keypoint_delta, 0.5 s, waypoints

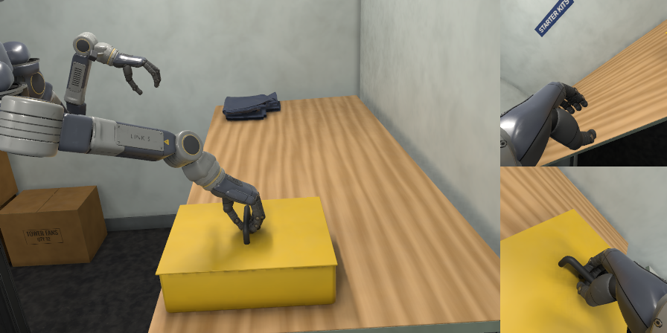R -56 520 929, 0 100 0, 98 0 17, 2, tips 16 43 121, 20 64 125, 3 56 123, -12 61 120, -28 64 109. L -370 310 1537, 33 94 3, -94 34 -8, 46, tips 15 -16 124, 21 -77 126, 4 -78 126, -13 -78 121, -28 -80 109. Base. Camera 639, -3 38 93, 100 8 0

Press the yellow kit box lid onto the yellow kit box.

R501500500465500493536500506t499478504i502516500m501515503r500512502l500511500 L500500500496501499504498500t500500500i500501500m500500500r500500500l500500500
